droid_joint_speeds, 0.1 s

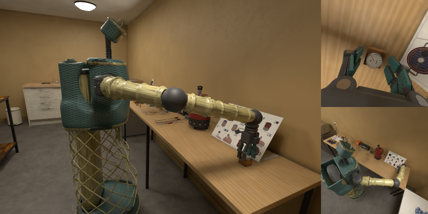R joints 90 46 74 64 -83 -76 -93, 913 -464 56, 0 0 -100, 93 36 0, 68. Torso joints 721. Base. Camera 343 -1286 545, 7 97 -24, 100 -7 3

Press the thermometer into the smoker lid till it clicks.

[-0.01, 0.00, 0.00, -0.01, 0.00, 0.01, -0.01, 0.39, 0.000, 0.000, 0.000, 0.00]
